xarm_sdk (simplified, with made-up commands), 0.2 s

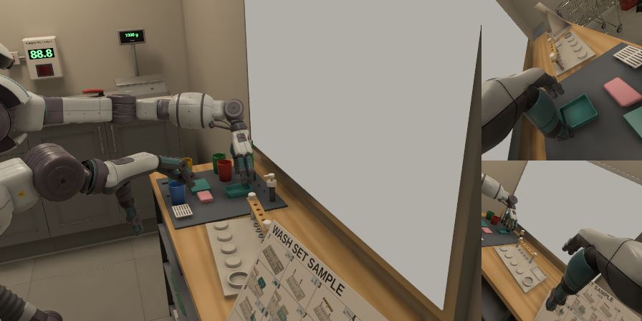R 568 -373 349, 39 25 -88, 75 46 47, 119, tips 21 -14 152, 30 130 154, 6 130 155. L 851 339 86, 1 1 -100, -15 99 1, 86, tips 21 -5 153, 34 -111 154, 9 -111 154. Base. Camera 613 -1239 762, 14 92 -36, 98 -17 -5
right.set_servo_cartesian([568.1, -372.9, 349.0, 152.2, -0.5, 121.8])
right.set_gripper_position(850)
right.move_thumb(21.3, -13.6, 151.9)
right.move_index(29.9, 129.6, 153.6)
right.move_middle(5.8, 130.3, 154.5)
left.set_servo_cartesian([850.7, 339.3, 85.9, 179.7, 0.5, -171.3])
left.set_gripper_position(616)
left.move_thumb(21.3, -4.8, 153.0)
left.move_index(34.0, -111.4, 154.4)
left.move_middle(9.3, -111.4, 153.9)
base.move(0.0, 0.0, 0.0)

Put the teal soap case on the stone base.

right.set_servo_cartesian([568.0, -373.0, 348.7, 152.2, -0.5, 121.8])
right.move_thumb(21.2, -13.5, 151.9)
right.move_index(30.0, 129.5, 153.6)
right.move_middle(5.7, 130.2, 154.5)
left.set_servo_cartesian([844.4, 339.3, 75.5, 179.9, 0.5, -171.3])
left.set_gripper_position(619)
left.move_thumb(21.4, -4.5, 153.0)
left.move_index(34.0, -111.6, 154.4)
left.move_middle(9.2, -111.7, 154.0)
